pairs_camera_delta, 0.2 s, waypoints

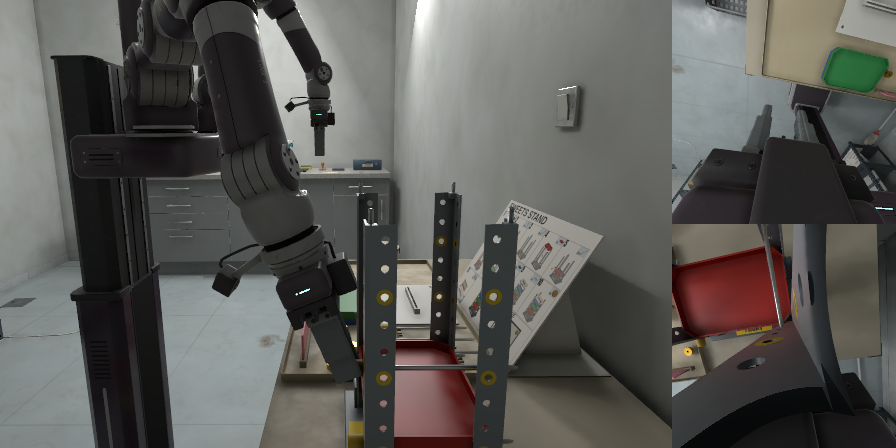R 10 152 492, 38 91 18, 0 20 -98, 16. L -49 -219 1355, 1 98 20, 0 20 -98, 34. Base. Camera 444, -1 -98 -20

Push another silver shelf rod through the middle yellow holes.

R: position x=+7 y=-1 z=+0 rotation rx=+0.0 ry=+0.0 rz=-0.1 grip=-16 | L: position x=+0 y=+0 z=+0 | base forward=+0 left=+0 turn_left=+0.0
